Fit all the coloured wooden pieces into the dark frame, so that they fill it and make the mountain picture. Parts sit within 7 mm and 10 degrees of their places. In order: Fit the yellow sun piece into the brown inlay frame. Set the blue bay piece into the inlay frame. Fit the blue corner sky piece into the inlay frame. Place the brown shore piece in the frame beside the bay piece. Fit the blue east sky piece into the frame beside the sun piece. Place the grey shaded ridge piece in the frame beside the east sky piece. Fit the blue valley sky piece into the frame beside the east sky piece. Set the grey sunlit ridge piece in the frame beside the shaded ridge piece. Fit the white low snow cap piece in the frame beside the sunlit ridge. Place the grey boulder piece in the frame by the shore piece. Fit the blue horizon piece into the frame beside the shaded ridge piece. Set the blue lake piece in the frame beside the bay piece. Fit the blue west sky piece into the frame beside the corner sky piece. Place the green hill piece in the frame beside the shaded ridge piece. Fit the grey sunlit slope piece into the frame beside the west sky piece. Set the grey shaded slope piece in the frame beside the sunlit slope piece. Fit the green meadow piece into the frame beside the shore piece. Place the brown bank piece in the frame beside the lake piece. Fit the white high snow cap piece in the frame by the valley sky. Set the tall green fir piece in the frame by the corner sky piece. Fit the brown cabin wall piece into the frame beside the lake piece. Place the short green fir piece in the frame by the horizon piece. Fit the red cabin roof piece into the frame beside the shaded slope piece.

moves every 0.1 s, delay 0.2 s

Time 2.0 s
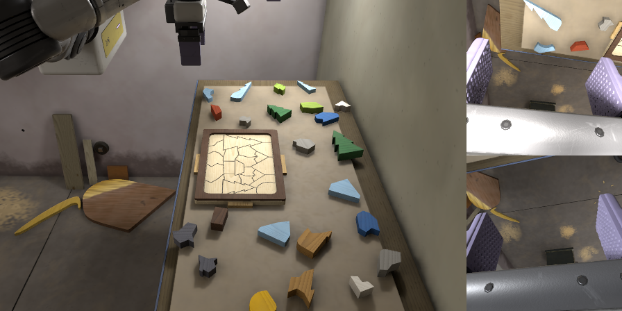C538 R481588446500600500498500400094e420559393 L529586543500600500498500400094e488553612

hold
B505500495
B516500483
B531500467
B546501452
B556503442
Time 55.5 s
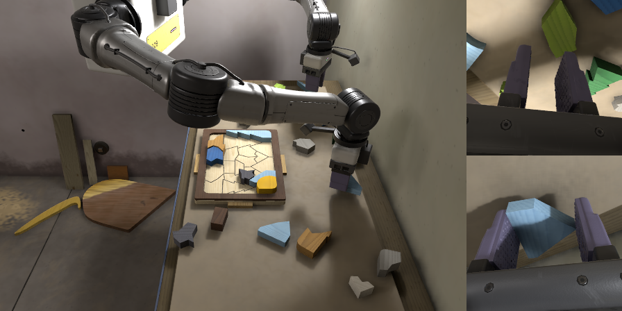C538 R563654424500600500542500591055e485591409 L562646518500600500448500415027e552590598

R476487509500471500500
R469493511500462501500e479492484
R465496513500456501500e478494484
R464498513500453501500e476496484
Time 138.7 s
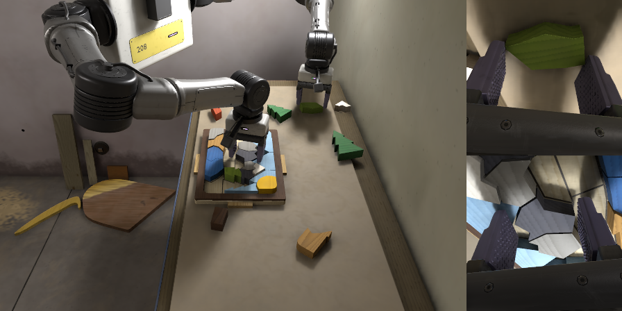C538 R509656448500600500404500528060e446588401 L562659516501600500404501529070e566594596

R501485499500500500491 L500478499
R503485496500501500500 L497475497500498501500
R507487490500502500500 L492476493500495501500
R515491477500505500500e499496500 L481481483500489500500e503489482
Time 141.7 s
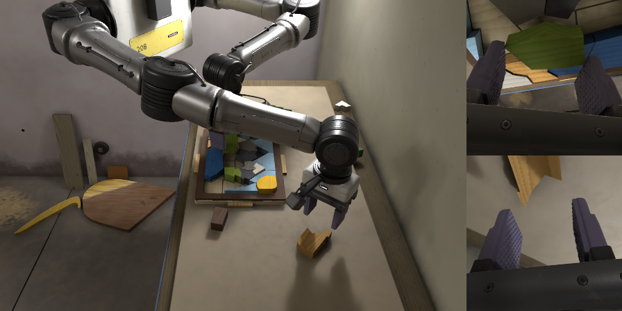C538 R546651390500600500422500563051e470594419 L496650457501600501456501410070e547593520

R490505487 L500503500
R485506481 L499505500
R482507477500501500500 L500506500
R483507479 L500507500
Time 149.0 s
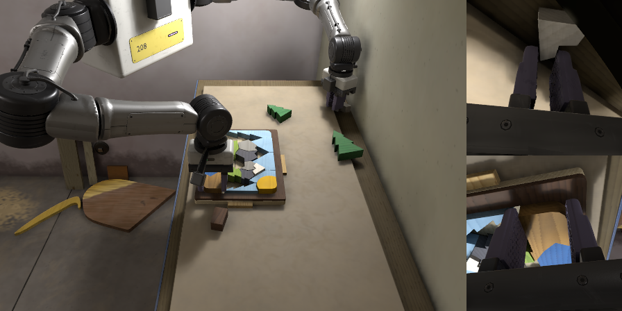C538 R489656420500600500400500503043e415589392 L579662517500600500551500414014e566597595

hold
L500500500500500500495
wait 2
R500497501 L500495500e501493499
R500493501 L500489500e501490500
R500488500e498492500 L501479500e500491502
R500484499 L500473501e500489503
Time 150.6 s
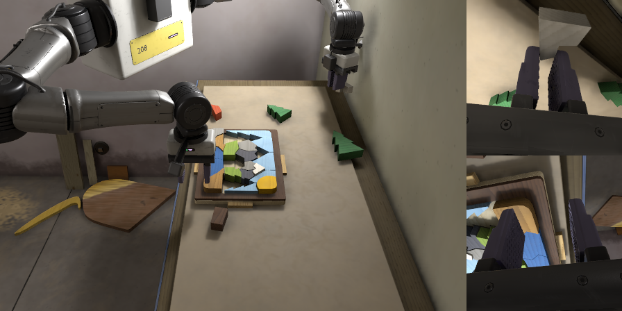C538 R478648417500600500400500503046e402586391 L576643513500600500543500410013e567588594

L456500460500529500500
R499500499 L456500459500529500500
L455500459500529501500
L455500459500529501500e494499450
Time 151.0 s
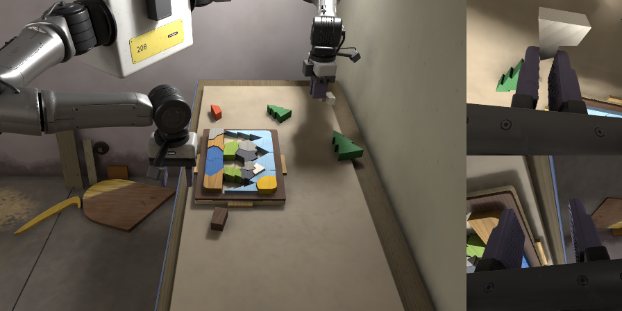C538 R470648415500600500400500503046e393586392 L559643498501600500507500400013e568588579

L455500459500529500500e491498449
L455500459499528500500e488500449
L455501459499528500500e484501448
L456501460500528500500
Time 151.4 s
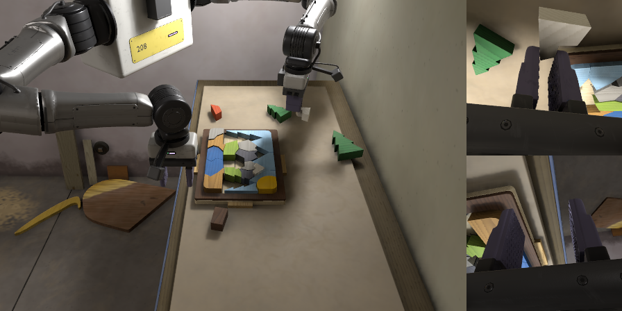C538 R470648415500600500400500503046e394585392 L540643481500600501465501406013e566588558

L460503464500526500500
L466504470500522501500
L477507479500515501500
L487509488500508500500
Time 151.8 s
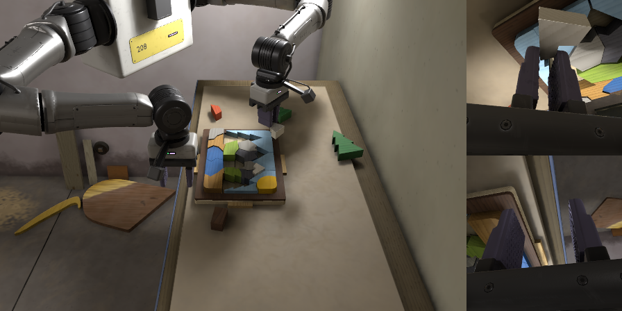C538 R470648415500600500400500503046e394586392 L522644464500600500431501427013e558589537

L495511495499503500500
L499511499
L500508501500500500500
L500504501
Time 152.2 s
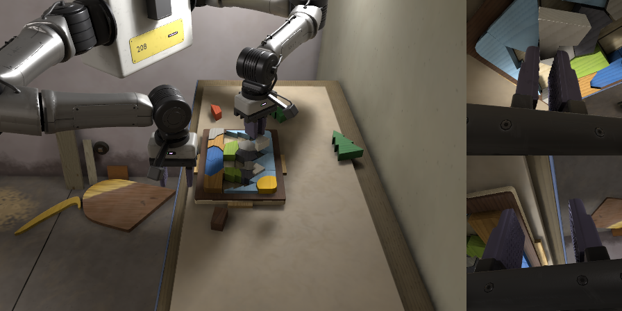C538 R470648415500600500400500503046e394586392 L515647458500600500421500439013e554592529

L500502500
hold
hold
hold
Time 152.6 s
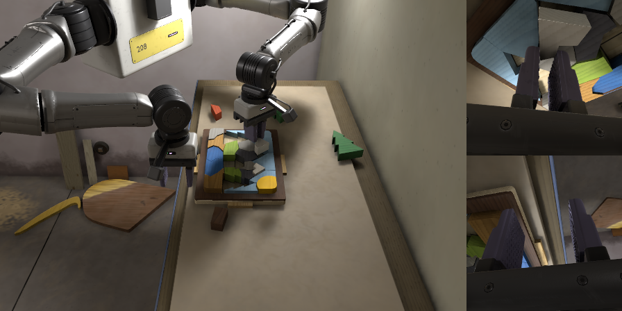C538 R470648415500600500400500503046e394586392 L515650458500600500421500439013e554593529

L501500500500499499500
L501501500501498498500
L500503500
L500504500
L500506500
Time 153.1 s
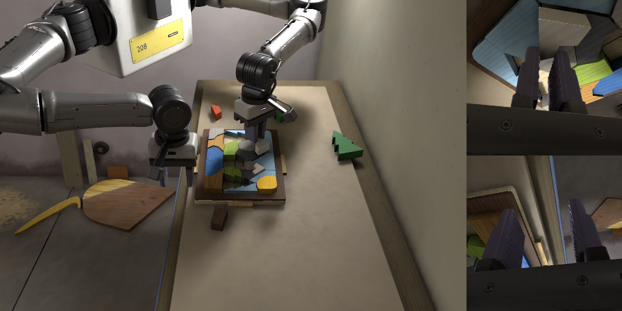C538 R470648415500600500400500503046e394586392 L515650458501600501422501438013e554593529

L500507500
L499507500
L499507500e500500500
L500507500
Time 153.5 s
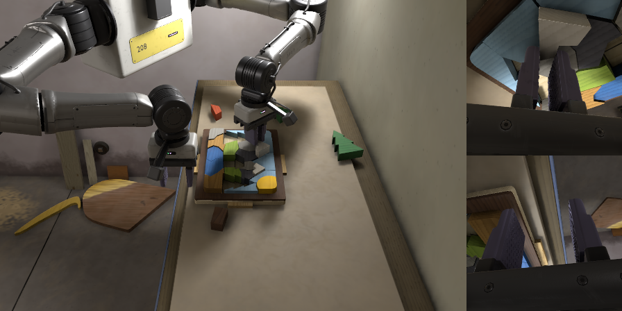C538 R470648415500600500400500503046e394586392 L515652458502600501422502437013e553594529

L500505500
L500503500499500501500
L499502499
L500501499499500501500
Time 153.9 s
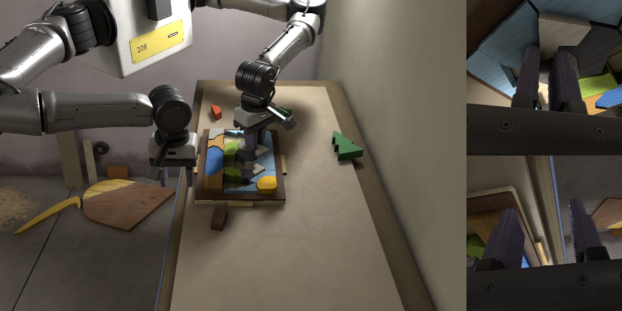C538 R470648415500600500400500503046e394586392 L515655458502600501422502437013e553595528

hold
hold
hold
L500500501500500500510
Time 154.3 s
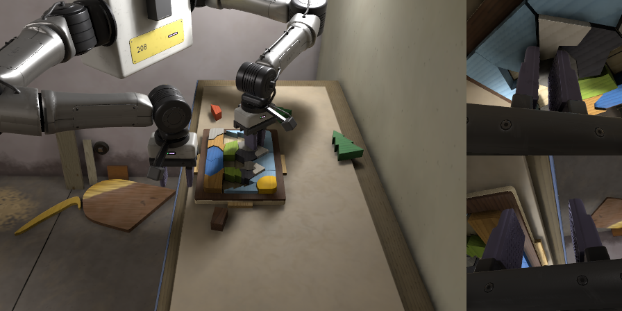C538 R470648415500600500400500503046e394586392 L515655458500600500422500437013e553596529

L500500500500500500505
L500500500
hold
hold
hold
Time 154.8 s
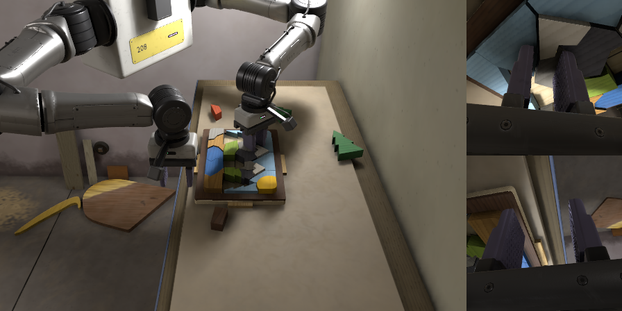C538 R470648415500600500400500503046e394586392 L515655458500600500422500437022e553596529

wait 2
R504503498500501500492 L500497500
R511505494500503500500 L500494500
R526505487500507500500 L500489500
R539504481500510500500 L501486500500501500540
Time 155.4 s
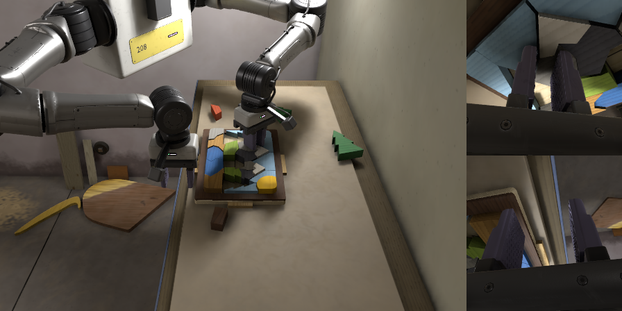C538 R471649414500600500400500504046e394586392 L514655458500600500422500437018e553596529

R546503478500512500500 L505486501500501500540
R544503479500512500500e541497502 L511488503500502500540
R532502485500509500500e528498502 L523492507500505500539
R519500491499505499500e518499502 L535495511500508500500
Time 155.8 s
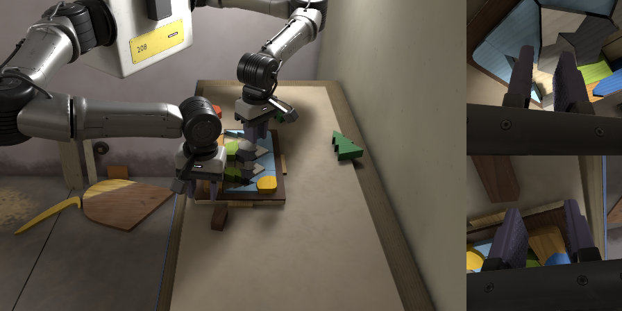C538 R487651406500600500402500518038e407587391 L516649458500600500421500438027e554593530

R508500496 L546498515500510500500
R502500499 L552501516500511500500
R500500500500500500500 L555503516500512500500
L554505517500512500500e511499528
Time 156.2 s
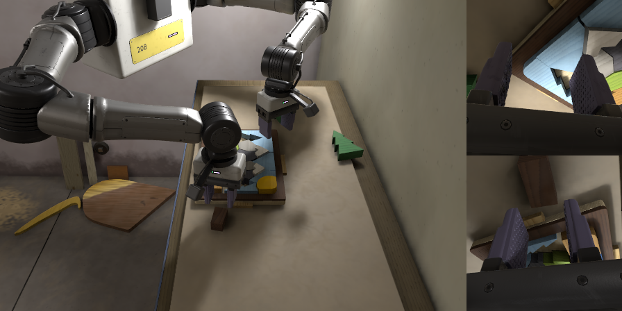C538 R494651403500600500403500525038e415586392 L531648463500600500414500448062e559591538

L554505517500512500500
L554505517500511499500
L549504515500510499500
L542505513500509500500
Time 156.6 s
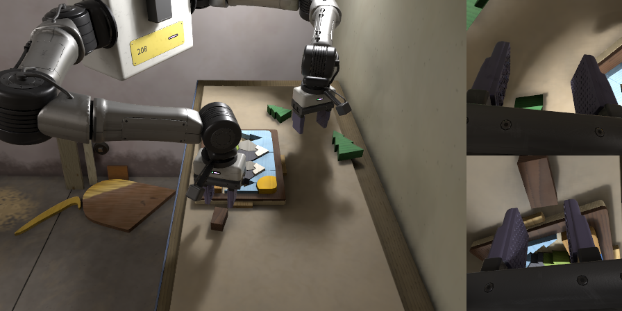C538 R494651403500600500403500525038e415587392 L557650471500600499406500465061e564592552

L528503508500507500500
L516502505500504500500
L506501501
hold
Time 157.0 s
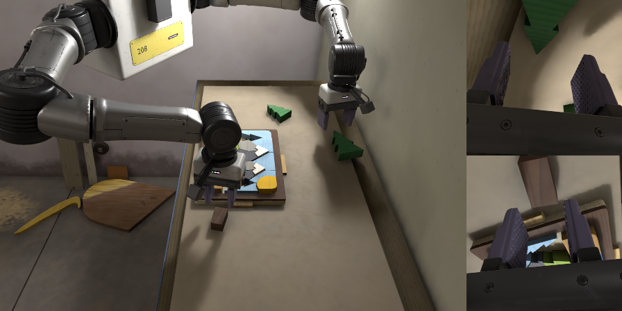C538 R494651403500600500403500525038e415587392 L570651475500600499403500475061e565593556

L500500500
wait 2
L500501498
L501502495
L502504490
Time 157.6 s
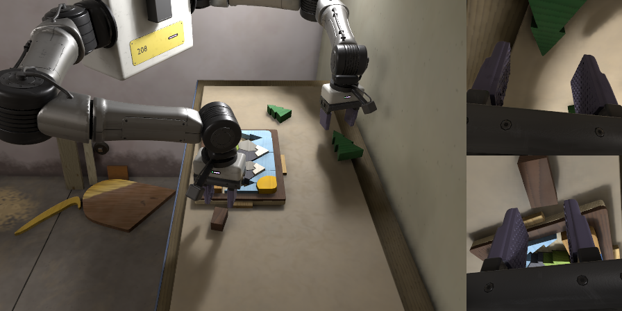C538 R494651403500600500403500525038e415587392 L571651475500600499403500475061e565594556

L503505485
L505505482
L505505482
L503504487
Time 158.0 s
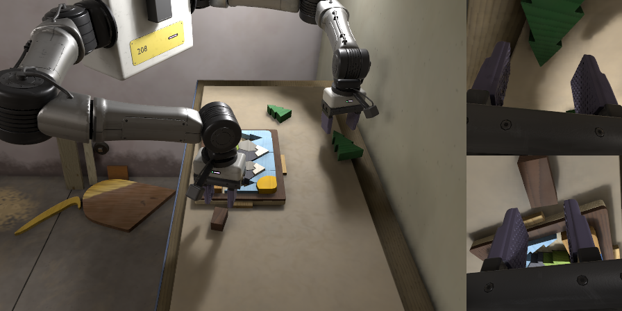C538 R494651403500600500403500525038e415587392 L572653471500600500403500475061e564595552

L501504493
L501506497
L501509499
L500509500
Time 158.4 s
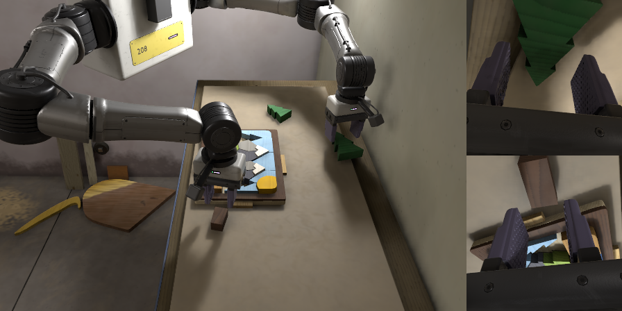C538 R494651403500600500403500525038e415587392 L573654466500600499403500475061e562596546

L500506501
hold
hold
L500500500501500500483
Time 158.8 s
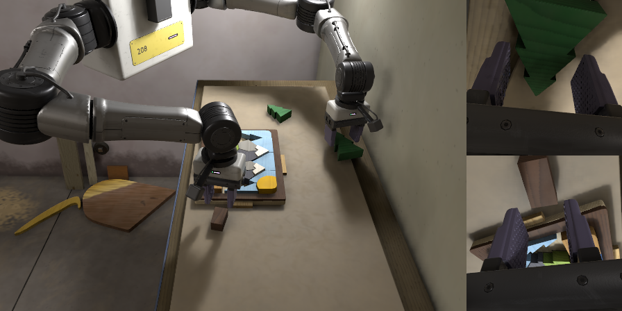C538 R494651403500600500403500525038e415587392 L573658466500600499403500475061e562598546

hold
L500500499500500500500
hold
L500500500
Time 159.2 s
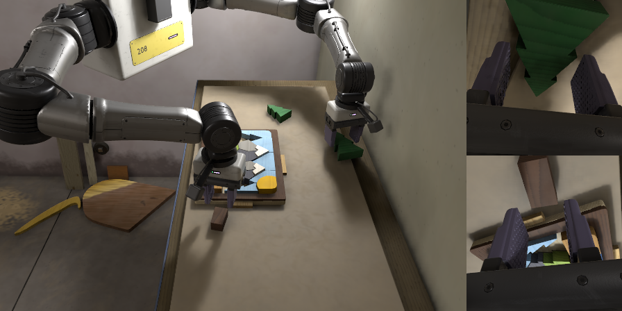C538 R494651403500600500403500525038e415587392 L573658466500600500403500475061e561598545

hold
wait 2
L500496500
L500491500
L500483500
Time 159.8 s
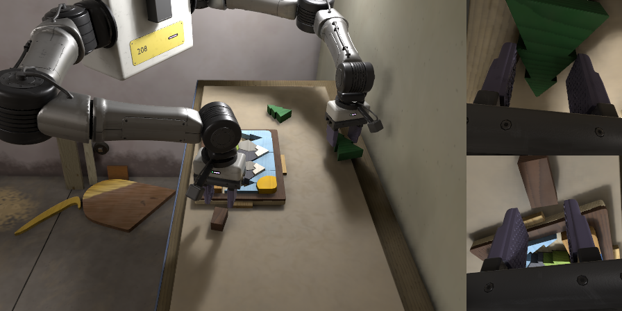C538 R494651403500600500403500525038e415587392 L573658466500600500403500475051e561598545

L499477500
L495475500500504500500e502483502
Re500500500 L489476500500510500500
L474481501500521500500
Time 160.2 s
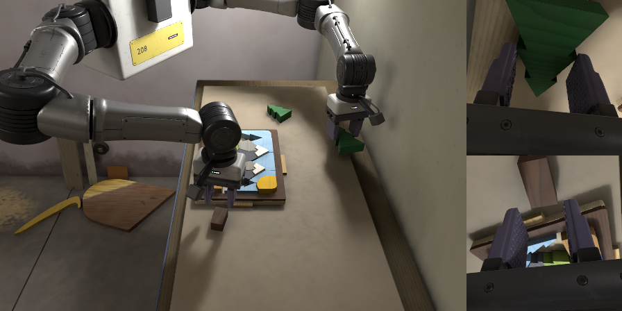C538 R494651403500600500403500525038e415587392 L573652466500600500403500475051e562595546

L460485501500533500500
L447493502500543500500
L439495502500549500500
L436498502500552500500
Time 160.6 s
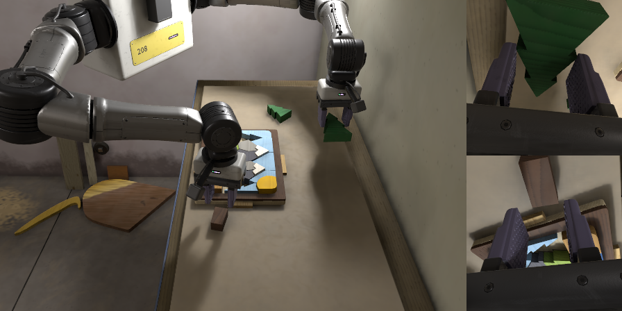C538 R494651403500600500403500525038e415587392 L563644466500600500400500504051e563589548

L436500501500552500500
L436501502500552500500e493500482
L437501502500551501500e491498479
L443502502500546501500
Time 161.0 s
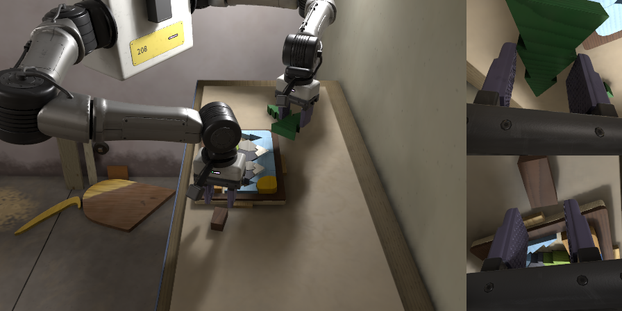C538 R494651403500600500403500525038e415587392 L537642467501600499428501570051e562589545

L452505502500539500500
L467506501500528500500
L481508500500516500500
L493509500500506501500
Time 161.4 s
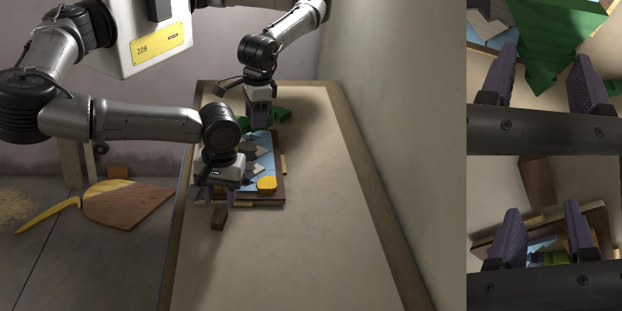C538 R494651403500600500403500525038e415587392 L513643468500600499487501599051e558589537

L498509500
L500507500500500500500
hold
L500501500
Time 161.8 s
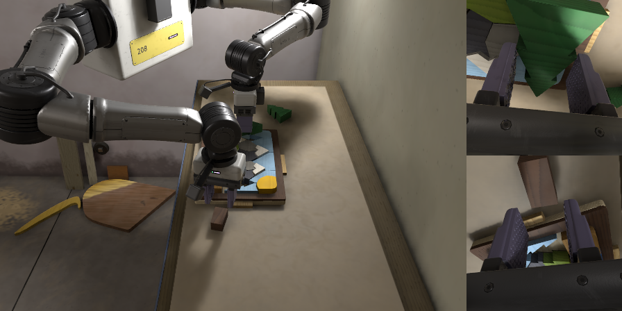C538 R494651403500600500403500525038e415587392 L508647468499600499502501600051e557592534

hold
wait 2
R499503495e501496500 L500500500501500500500
R498506490e497498499 L501501500502500500500
R497508487 L500503500
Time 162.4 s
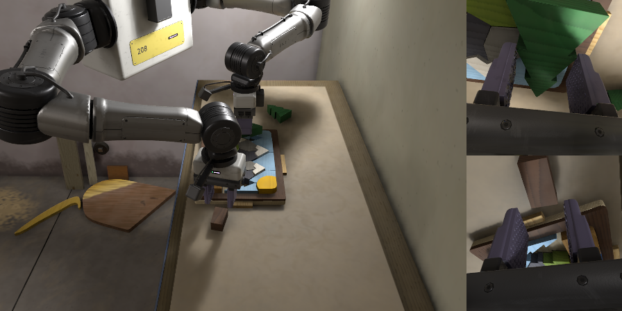C538 R494651403500600500403500525038e415587392 L508648468500600499502501600051e556593534

R497509488 L500507500
R498510493 L499508501
R499509497 L500507500
R500508499 L500508500
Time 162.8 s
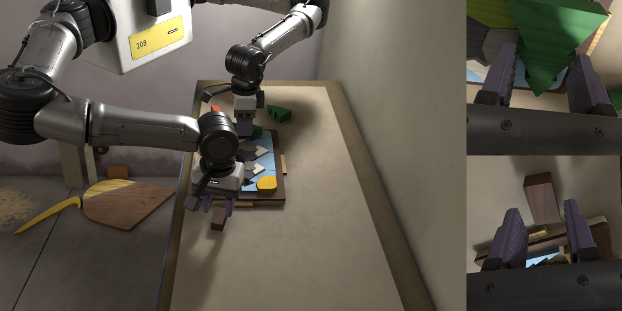C538 R493654398500600500403500525038e415587392 L508649468500600501502499600051e556592533

R500507500 L500509500
R500505501 L500508500
R500503500 L500506500
R500501500 L500504500
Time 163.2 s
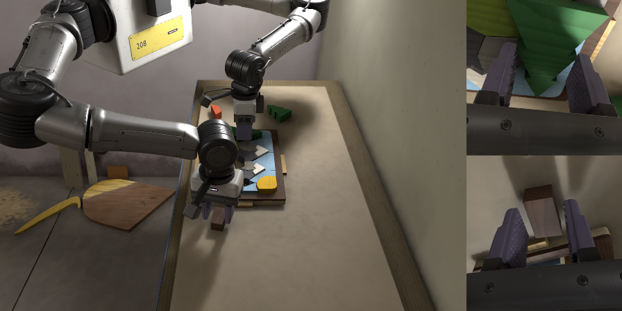C538 R493658398500600500403500525038e415589392 L508653468500600501502499600051e556594533

L500502500499500500500
L500501500
hold
hold
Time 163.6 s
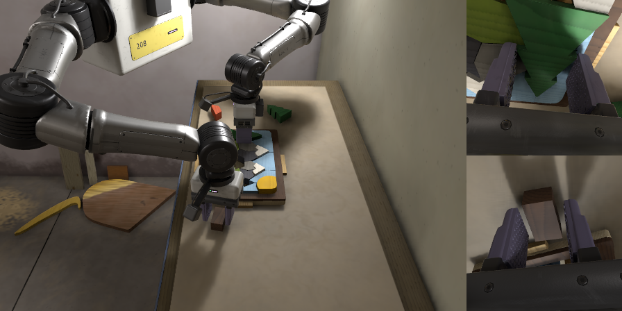C538 R493658398500600500403500525038e415589392 L508655468500600500502500600051e556595533

R500500500500500500483 L500500500500500500510
L500500500500500500505
hold
hold
hold
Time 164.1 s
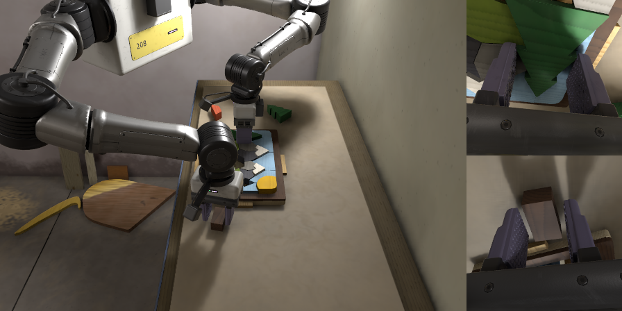C538 R493658398500600500403500525038e415589392 L508655468500600500502500600056e556595533

hold
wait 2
R500496500 L500497500
R500492500 L500494500
R500484499 L500490500
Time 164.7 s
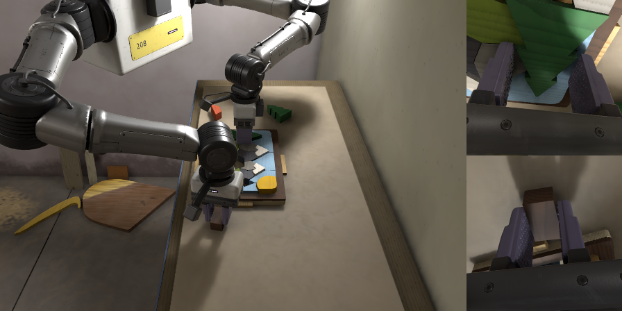C538 R493658398500600500403500525027e415589392 L508655468500600500502500600056e556595533

R500479500 L500488501500499500506
R501476504500499500500 L502487504500496500500
R502478510 L505489509500490500500
R503483523500497500500 L511492519500479500500
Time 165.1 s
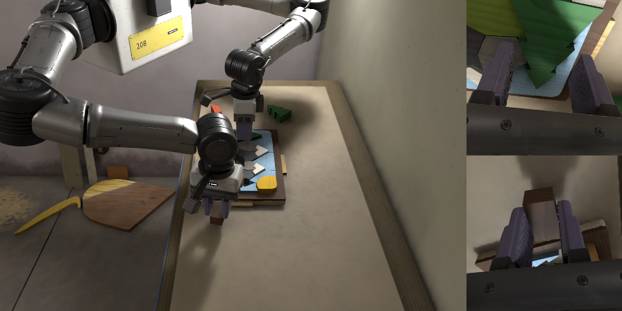C538 R493653398500600500403500525027e414587392 L508651468500600500502500600056e556593534

R504487535500495500500 L517495529500467500500
R506492546500493500500 L522499539500456500500
R507496552501492500500e520495503 L525502544501450500500e518500549
R507499554501492500500e525495505 L526503545501448500500e515502552
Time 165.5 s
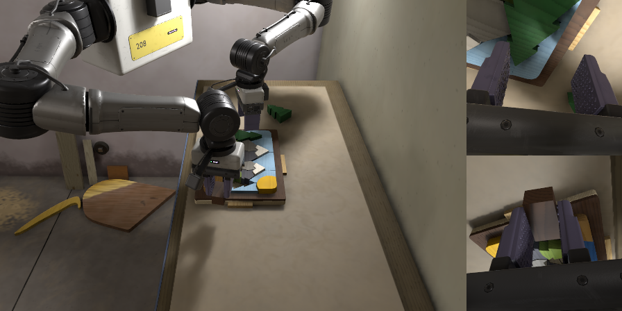C538 R494645409500600499402500519027e416583392 L513648477500600499466501594062e562592546

R506501553500493500500 L526504545500447500500e512502554
R505503548500493501500 L526505546500447500500
R505505542500494501500 L525506545501448500500
R504506528500496500500 L523505540501453500500
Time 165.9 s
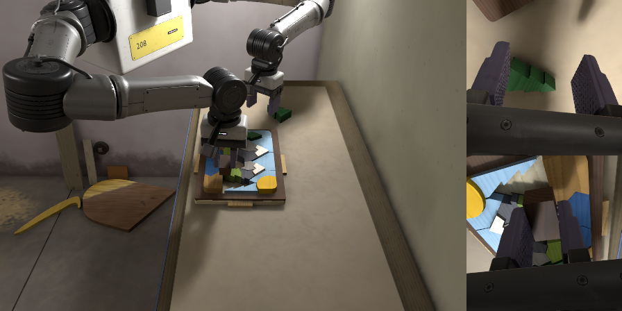C538 R497644428501600500400501510027e424582394 L523649494500600499415500553062e566593563

R502507516 L519504534500459500500
R500508506501499500500 L513502524500472500500
R500509502 L508502513500484500500
R500507499 L504501504500493500500
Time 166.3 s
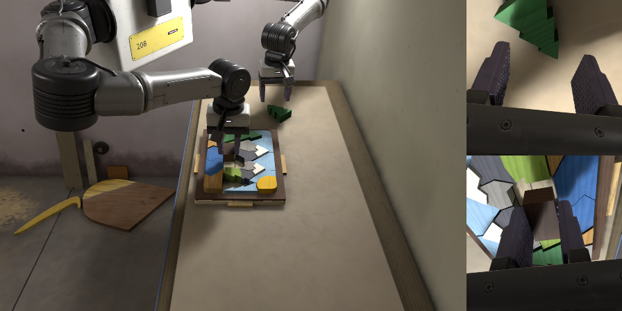C538 R498647441500600499400500503027e433584396 L533651511500600500401500487062e567595584

L501500501
R500501500
hold
hold
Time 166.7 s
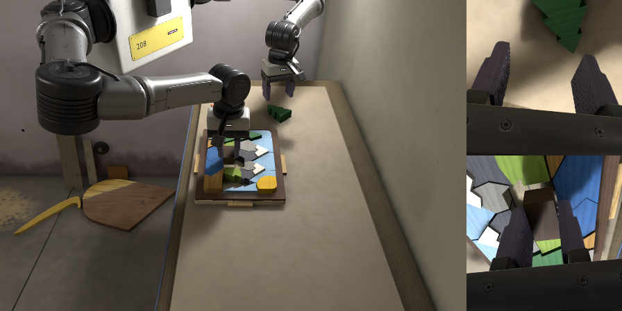C538 R498649442500600500400500503027e433585396 L535651515500600500404500473062e567595589

hold
R500501499499499499500 L501501497
R500502499498499498500 L502502494
R500503499 L503504488500499500500
R500504500 L504505482e501501482
R500506500 L506505479500498500500e501500480
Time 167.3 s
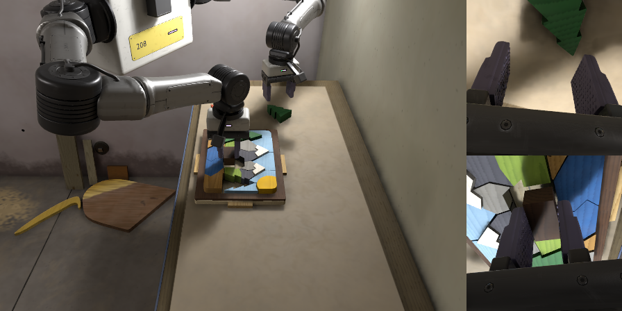C538 R498650441501600499400501502027e433585396 L535651514500600500404500473062e567595588

R500507500 L506505479
R500508500 L504504485500499500500
R500508500 L502504491
R500506500 L501507497
